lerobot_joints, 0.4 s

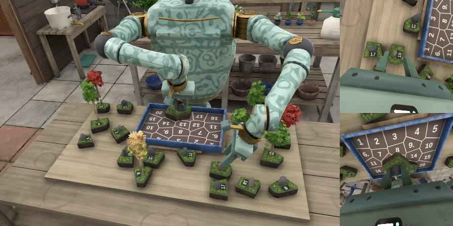R joints 105 7 -98 85 -101 108 38, 409 20 173, -26 -2 -97, 6 -100 1, 24. L joints 102 36 -115 66 -66 74 -97, 585 204 111, -1 -50 -87, -100 2 0, 40. Torso joints 355. Base. Camera 1210 227 794, -75 -24 -62, -24 97 -9
{"right_j1.pos": 104.9, "right_j2.pos": 6.6, "right_j3.pos": -97.8, "right_j4.pos": 84.6, "right_j5.pos": -101.1, "right_j6.pos": 108.0, "right_j7.pos": 38.0, "right_grip.pos": 22, "left_j1.pos": 102.4, "left_j2.pos": 36.1, "left_j3.pos": -115.5, "left_j4.pos": 65.7, "left_j5.pos": -65.9, "left_j6.pos": 73.6, "left_j7.pos": -97.1, "left_grip.pos": 36, "t1.pos": 355.4, "forward.pos": 0.0, "left.pos": 0.0, "turn_left.pos": 0.0}

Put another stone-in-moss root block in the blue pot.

{"right_j1.pos": 102.1, "right_j2.pos": -6.9, "right_j3.pos": -95.2, "right_j4.pos": 78.1, "right_j5.pos": -101.4, "right_j6.pos": 105.4, "right_j7.pos": 50.1, "right_grip.pos": 0, "left_j1.pos": 102.0, "left_j2.pos": 36.4, "left_j3.pos": -115.4, "left_j4.pos": 64.8, "left_j5.pos": -65.9, "left_j6.pos": 74.3, "left_j7.pos": -98.4, "left_grip.pos": 36, "t1.pos": 355.5, "forward.pos": -0.1, "left.pos": -0.2, "turn_left.pos": 0.0}
